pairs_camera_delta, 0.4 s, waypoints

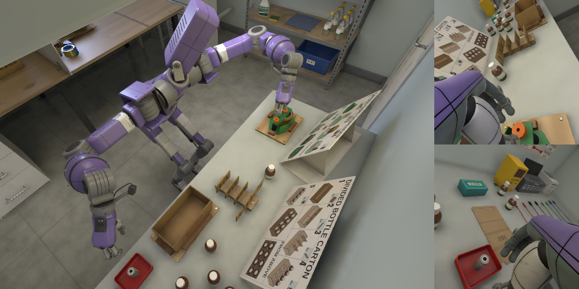R -305 303 730, 3 59 81, -3 81 -59, 40, tips 15 20 125, 23 74 125, 6 74 125, -10 40 66. L 283 -163 1090, 4 58 81, 26 -79 56, 26, tips 14 -26 124, 24 -68 126, 5 -65 125, -10 -41 58. Base. Camera 935, -3 -59 -81

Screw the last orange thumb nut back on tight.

R: position x=+0 y=+0 z=+0 thumb thumb_x=+0 thumb_y=+0 thumb_z=+0 index index_x=+0 index_y=+0 index_z=+0 middle middle_x=+0 middle_y=-1 middle_z=+0 ring ring_x=+0 ring_y=+0 ring_z=+0 | L: position x=-17 y=-64 z=-23 rotation rx=-1.8 ry=-28.4 rz=-38.4 grip=+1 thumb thumb_x=+0 thumb_y=+0 thumb_z=+0 index index_x=-1 index_y=+0 index_z=+0 middle middle_x=+1 middle_y=-2 middle_z=+1 ring ring_x=+0 ring_y=+1 ring_z=+7 | base forward=+0 left=+0 turn_left=+0.0
